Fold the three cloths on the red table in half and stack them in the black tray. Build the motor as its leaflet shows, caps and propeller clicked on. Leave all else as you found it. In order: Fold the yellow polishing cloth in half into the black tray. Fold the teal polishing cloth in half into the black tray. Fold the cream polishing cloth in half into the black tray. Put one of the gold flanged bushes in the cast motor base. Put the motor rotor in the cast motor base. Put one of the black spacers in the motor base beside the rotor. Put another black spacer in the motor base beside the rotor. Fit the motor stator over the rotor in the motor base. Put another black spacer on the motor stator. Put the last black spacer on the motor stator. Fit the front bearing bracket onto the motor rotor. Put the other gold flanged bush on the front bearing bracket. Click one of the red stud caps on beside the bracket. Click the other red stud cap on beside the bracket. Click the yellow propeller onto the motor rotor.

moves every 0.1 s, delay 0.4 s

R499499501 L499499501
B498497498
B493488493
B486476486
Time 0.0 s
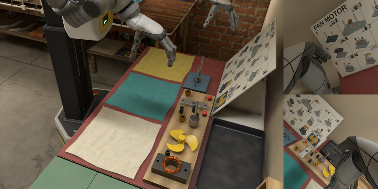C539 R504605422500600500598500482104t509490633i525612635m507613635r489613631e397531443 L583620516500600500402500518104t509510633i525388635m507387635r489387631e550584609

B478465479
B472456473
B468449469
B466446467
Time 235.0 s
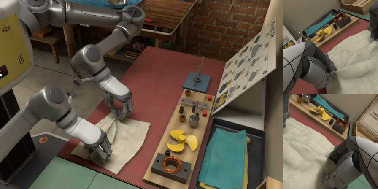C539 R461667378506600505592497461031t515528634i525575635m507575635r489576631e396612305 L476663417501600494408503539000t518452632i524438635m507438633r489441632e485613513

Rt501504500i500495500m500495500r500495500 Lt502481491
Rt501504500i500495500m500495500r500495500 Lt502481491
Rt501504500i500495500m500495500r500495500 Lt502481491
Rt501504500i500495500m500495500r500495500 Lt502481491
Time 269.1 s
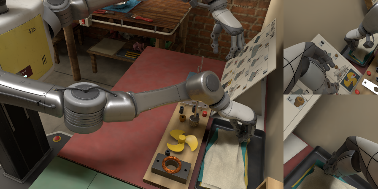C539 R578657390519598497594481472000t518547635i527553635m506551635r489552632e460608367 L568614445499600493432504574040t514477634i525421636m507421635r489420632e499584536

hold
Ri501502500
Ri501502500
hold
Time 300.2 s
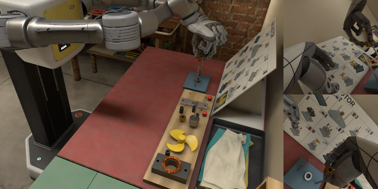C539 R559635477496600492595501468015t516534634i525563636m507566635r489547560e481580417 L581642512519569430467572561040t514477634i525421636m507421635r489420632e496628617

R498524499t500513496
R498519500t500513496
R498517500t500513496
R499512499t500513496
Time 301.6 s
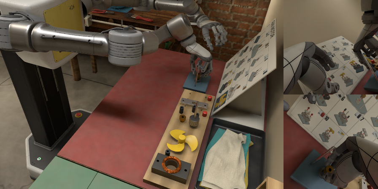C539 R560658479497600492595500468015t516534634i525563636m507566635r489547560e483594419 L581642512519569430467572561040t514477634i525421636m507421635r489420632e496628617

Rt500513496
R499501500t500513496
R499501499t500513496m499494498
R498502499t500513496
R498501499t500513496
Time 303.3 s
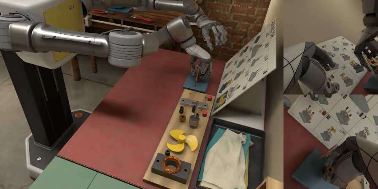C539 R560660479497600492595500468015t516534634i526563635m506566635r489547560e483596420 L581642512519569430467572561040t514477634i525421636m507421635r489420632e496628617

Rt499495500i500505500m500505500
Ri500508500m500506500r500498505
Rm500504500
Rt500499500i500504500m501501500r500499506
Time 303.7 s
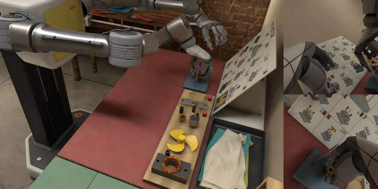C539 R560661479497600492595500468018t515532634i526565636m506568635r489547560e483596420 L581642512519569430467572561040t514477634i525421636m507421635r489420632e496628617

Rt500501500r500499506
Rr500499505
Rr500499504
Rr500499502
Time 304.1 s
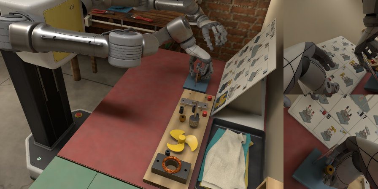C539 R560661479497600492595500468029t515527634i526572636m506573635r489545564e483596420 L581642512519569430467572561040t514477634i525421636m507421635r489420632e496628617

hold
hold
R499497500
R499495500
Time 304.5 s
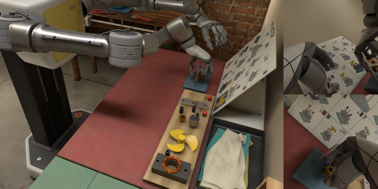C539 R560661479497600492595500468029t515528634i526573636m507573635r489544571e483596420 L581642512519569430467572561040t514477634i525421636m507421635r489420632e496628617

R499492499
R498490499
R499490499
R502492498e501495502
R505494497e501495504
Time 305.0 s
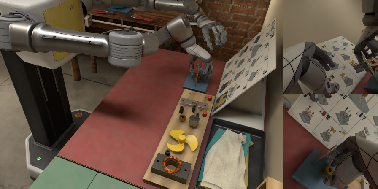C539 R560660479497600492595500468029t515528634i526573636m507573635r489543571e483596420 L581642512519569430467572561040t514477634i525421636m507421635r489420632e496628617

R507495496
R507498496
R507500496
R505501497
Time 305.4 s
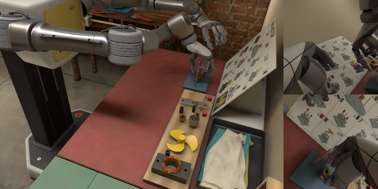C539 R560657479497600492595500468029t515528634i526573636m507573635r489543571e483594419 L581642512519569430467572561040t514477634i525421636m507421635r489420632e496628617

R503501498
R501501498
R499502499
R499502499
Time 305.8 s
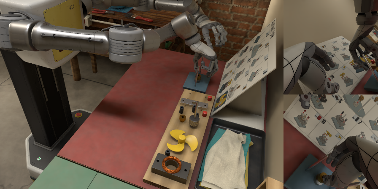C539 R564656477497600492595500468029t515528634i526573636m507573635r489543571e483593421 L581642512519569430467572561040t514477634i525421636m507421635r489420632e496628617

R499502500
R498502500
R498503500
R499504499
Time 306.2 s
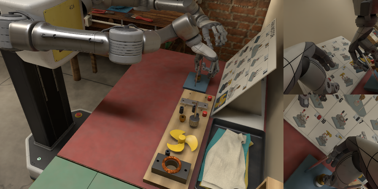C539 R565657477497600492595500468029t515528634i526573636m507573635r489543571e483594421 L581642512519569430467572561040t514477634i525421636m507421635r489420632e496628617

R499505499
R499505499t500498501
R498505500
R498506499
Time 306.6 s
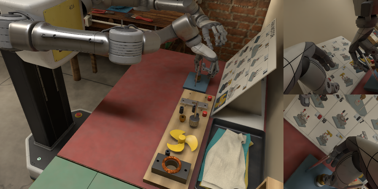C539 R565658477497600492595500468028t515529634i526573636m507573635r489543571e483594421 L581642512519569430467572561040t514477634i525421636m507421635r489420632e496628617

R498506500
R499506500
R499506500
Rt500497500
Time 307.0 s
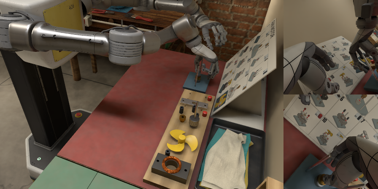C539 R565658477497600492595501468027t515530634i526573636m507573635r489543571e483595421 L581642512519569430467572561040t514477634i525421636m507421635r489420632e496628617

hold
hold
R498504500
Rt499497501
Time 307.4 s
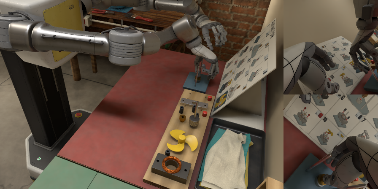C539 R565659477497600492595501468027t515529634i526573636m507573635r489543571e483595421 L581642512519569430467572561040t514477634i525421636m507421635r489420632e496628617

Rt499496501
R498505500
R498506500
R498507500
R498508500t499495501
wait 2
R498505500t499494502m500501500
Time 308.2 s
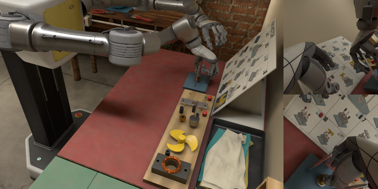C539 R565660477497600492595501468028t515529634i526573636m507573635r489543571e483596421 L581642512519569430467572561040t514477634i525421636m507421635r489420632e496628617

R498501500t499493502i500501500m500502500
R498494499t499492502
R498486499t499492501i500501500
R498476500t499491500i500502500m500502500e500485501
R498469500t500502499i500501500m500499500
R499465500t500501499i500503500m500503500
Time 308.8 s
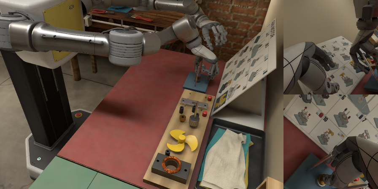C539 R565660477496600492595501468028t515530634i526573636m507573635r489543571e483596422 L581642512519569430467572561040t514477634i525421636m507421635r489420632e496628617

R499463498t501503499i500502500m500501500
R497463491t500498500i500505500m500505500
R494464483t500501500i500501500m500501500
R491473475500502500500t500497500i500503500m500503500e492482481
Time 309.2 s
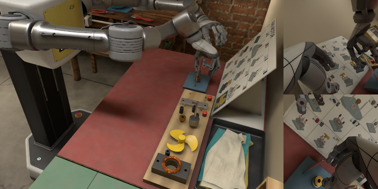C539 R565652477497600492595500468038t514521635i526575636m507575635r489543571e483590421 L581642512519569430467572561040t514477634i525421636m507421635r489420632e496628617

R489484468500504500500
R488491464500505500500
R488494461500506500500
R488496459501506500500
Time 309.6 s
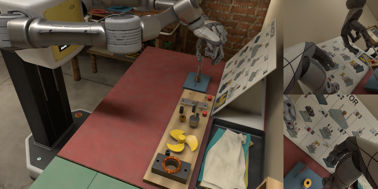C539 R564637474497600492595500468040t514523634i526579636m507579635r489543571e481582417 L581642512519569430467572561040t514477634i525421636m507421635r489420632e496628617

R487496458501506500500
R486497458500506500500e485498472
R486497457500506500500e484497473
R486498458500506501500e483498474
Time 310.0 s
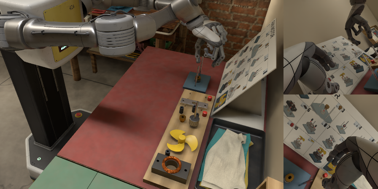C539 R560632460497600492592500462044t514521634i526581636m507580635r489543571e477579405 L581642512519569430467572561040t514477634i525421636m507421635r489420632e496628617

R486498458501506501500e483500475
R485500458500504500500e481501474
R485501457e478502472
R485503459e478503474
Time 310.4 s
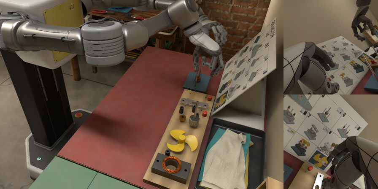C539 R555631444497600493589499455044t514520634i526581636m507580635r489543571e470578392 L581642512519569430467572561040t514477634i525421636m507421635r489420632e496628617

R486504461
R487512467
R489519475
R492525485
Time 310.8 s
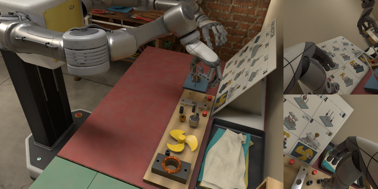C539 R549631425497600494586500449044t514520634i526581636m507580635r489543571e461578380 L581642512519569430467572561040t514477634i525421636m507421635r489420632e496628617

R496526492
R498524497
R498520498
R498514499e502506501
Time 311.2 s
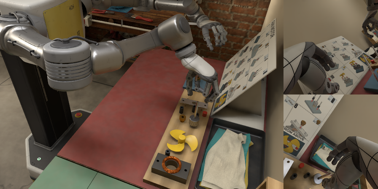C539 R545636411497600494586500449044t514520634i526581636m507580635r489543571e453581371 L581642512519569430467572561040t514477634i525421636m507421635r489420632e496628617

R498510500
R499504500
hold
hold
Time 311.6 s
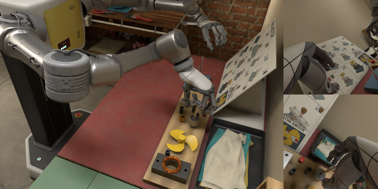C539 R544646409496600494586500449044t514520634i526581636m507580635r489543571e452587370 L581642512519569430467572561040t514477634i525421636m507421635r489420632e496628617

hold
R498501499
R498504499
R499507499
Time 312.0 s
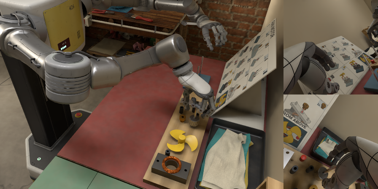C539 R544649409496600494586500449044t514520634i526581636m507580635r489543571e452587370 L581642512519569430467572561040t514477634i525421636m507421635r489420632e496628617

R499508499
R499509499
R498510499
R498510499
R498510499
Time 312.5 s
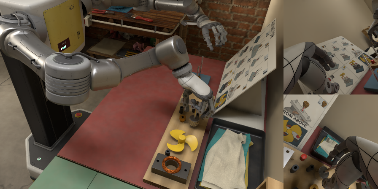C539 R544651409496600494586500449044t514520634i526581636m507580635r489543571e452589369 L581642512519569430467572561040t514477634i525421636m507421635r489420632e496628617

R499508499
R499505500
R499502500
hold
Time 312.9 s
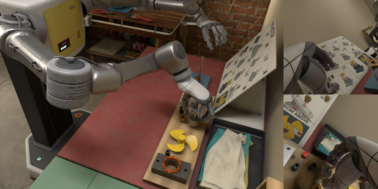C539 R543655409496600494586500449044t514520634i526581636m507580635r489543571e452591369 L581642512519569430467572561040t514477634i525421636m507421635r489420632e496628617

hold
hold
Rt501505500i500496500m500496500
Rt501506500i500494500m500495500
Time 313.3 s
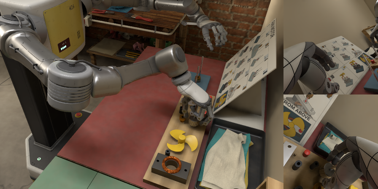C539 R544657409496600494586500449044t514520634i526581636m507580635r489543571e453593369 L581642512519569430467572561040t514477634i525421636m507421635r489420632e496628617

Rt501506500m500495500
Rt501505500i500494500m500495500
Rt501504500i500494500m500495500
Rt500499500i500494500m500494500
Rt500505499i500498499m500498499
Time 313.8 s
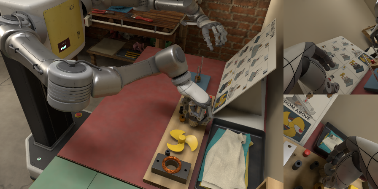C539 R544658408497600494586500449037t514524634i526577636m507577635r489543571e453593369 L581642512519569430467572561040t514477634i525421636m507421635r489420632e496628617

Rt501513497i499496498m499496498r500500498
Rt502522494i499493497m499494496r500500497
Rt502521494i498491498m499492497r500500497
Rt502520495i499490498m500490497r500500497
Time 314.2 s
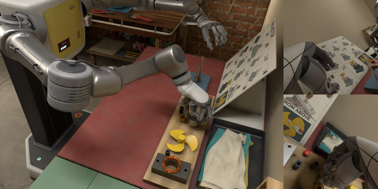C539 R544657408497600494586500449030t514525635i526571636m507572636r489543571e453593369 L581642512519569430467572561040t514477634i525421636m507421635r489420632e496628617

Rt501519495m500490497r500500497
Rt501519495i499489497r500500497
Rt501519494r500500497
Rt501519494r500501497
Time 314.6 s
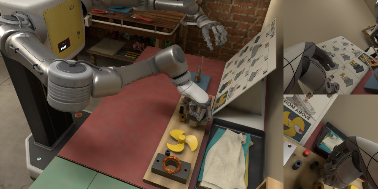C539 R544658408497600494586500449028t515529634i526573635m506573635r489543568e453593369 L581642512519569430467572561040t514477634i525421636m507421635r489420632e496628617

Rt501519494i498490497r500501497
R499497499t501519494
R499495499t501519494r500501498
R499492500t501519494
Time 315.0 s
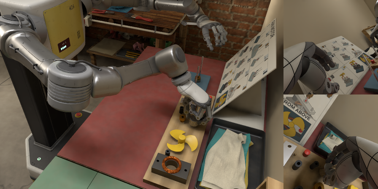C539 R544658408497600494586500449027t515529634i526572635m507573635r489543564e453593369 L581642512519569430467572561040t514477634i525421636m507421635r489420632e496628617

R498490500t501519495r500501499
R498489500t501519495r500502499
R499488500t501519495
R499486500t501520495
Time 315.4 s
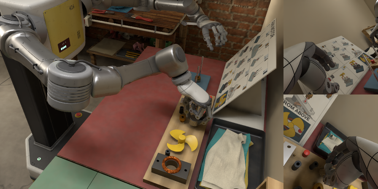C539 R544657408496600494586500449027t515529634i526572635m507573635r489545561e453593369 L581642512519569430467572561040t514477634i525421636m507421635r489420632e496628617

R499480500t501520495
R499470500t501520494e500481502
R499465502t501520494
R500465505t501520494
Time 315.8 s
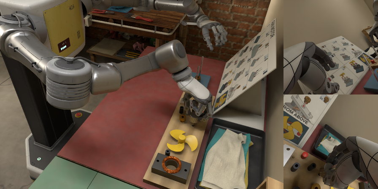C539 R543654408496600494586500449027t515528634i526572635m507572635r489547560e452591369 L581642512519569430467572561040t514477634i525421636m507421635r489420632e496628617

R503470512t501520494
R506473521t501520494
R507477529t501519494
R507481533500499500500t501519494e518488521
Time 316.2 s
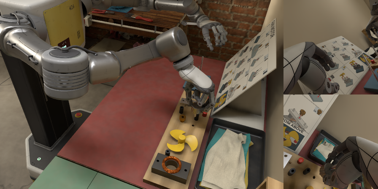C539 R544641409497600494586500449027t515529634i526572635m507572635r489547560e452584369 L581642512519569430467572561040t514477634i525421636m507421635r489420632e496628617

R507485533500497500500t501519494
R506487532500496500500t501520494
R506489532500495500500t501519495
R506490533500495500500t501519495
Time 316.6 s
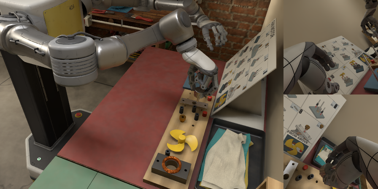C539 R546631419496600494586500449027t515529634i526572635m507572635r489547560e456579375 L581642512519569430467572561040t514477634i525421636m507421635r489420632e496628617

R506492535501494500500t501519494
R506492536501494499500t501520494
R506493535500494499500t500520494e515497523
R505494535500494499500t500519495e515495525
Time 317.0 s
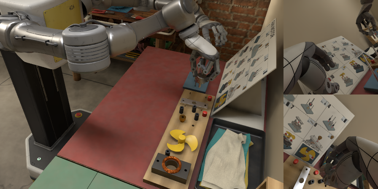C539 R550627432496600493589500454027t515529634i526572635m507572635r489547560e463575383 L581642512519569430467572561040t514477634i525421636m507421635r489420632e496628617

R505495535500495500500t500519494
R506496535500495500500t500519494
R506497535500496500500t500519494
R505498536t500519495
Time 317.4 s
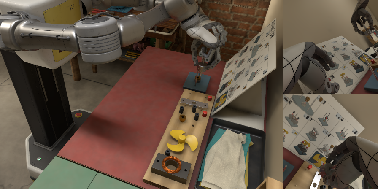C539 R553625447497600493592500462027t515529634i526572635m507572635r489547560e469574391 L581642512519569430467572561040t514477634i525421636m507421635r489420632e496628617

R505499536t500519495
R505501534t500519495
R505508529t500520495e510504527
R505518523t500520494
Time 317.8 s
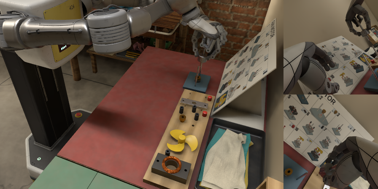C539 R555624460497600493595500467027t515529634i526572635m507572635r489547560e474573402 L581642512519569430467572561040t514477634i525421636m507421635r489420632e496628617

R504526516t500520494
R502529507t500519494
R500528501t500519494
R498525499t500519494
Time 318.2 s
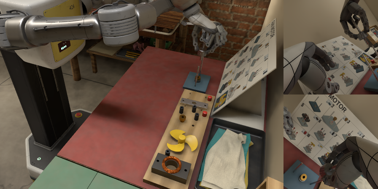C539 R558627475497600493595501468027t515528634i526572635m507572635r489547560e479574414 L581642512519569430467572561040t514477634i525421636m507421635r489420632e496628617

R498522500t500519495
R498518500t500519495
R498514500t500519495e501507502
R498510499t500520494
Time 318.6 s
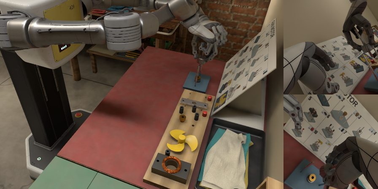C539 R560639478497600493595500468027t515528634i526572635m507572635r489547560e482581418 L581642512519569430467572561040t514477634i525421636m507421635r489420632e496628617

R499504499t500520494
Rt500519494
Rt500519495
Rt500519495
